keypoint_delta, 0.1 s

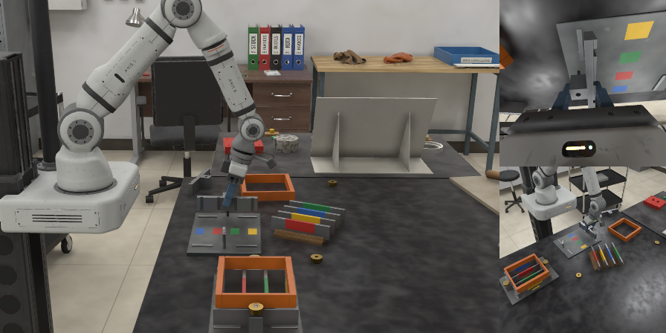R -60 650 1721, -30 95 0, -1 0 -100, 44. Base. Camera 719, 0 31 95, 100 -1 0

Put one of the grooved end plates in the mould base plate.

R500503500500501489500501509 B500500500
